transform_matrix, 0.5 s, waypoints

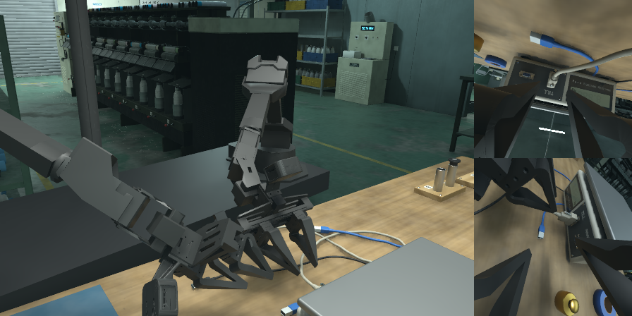R 521 -70 81, 44 66 -61, 76 9 64, 59. L 537 27 76, 86 -10 -50, 12 99 1, 36. Camera 866 -410 432, -71 63 -32, 66 75 1
right matrix: -0.473 0.764 0.439 0.521 0.748 0.085 0.658 -0.070 0.465 0.640 -0.612 0.081; gripper: 0.059
left matrix: -0.498 0.118 0.859 0.537 0.064 0.993 -0.099 0.027 -0.865 0.005 -0.502 0.076; gripper: 0.036

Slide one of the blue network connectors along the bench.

right matrix: -0.473 0.764 0.439 0.511 0.749 0.086 0.657 -0.084 0.464 0.640 -0.613 0.091
left matrix: -0.494 0.121 0.861 0.492 0.062 0.993 -0.104 0.032 -0.867 0.002 -0.498 0.113
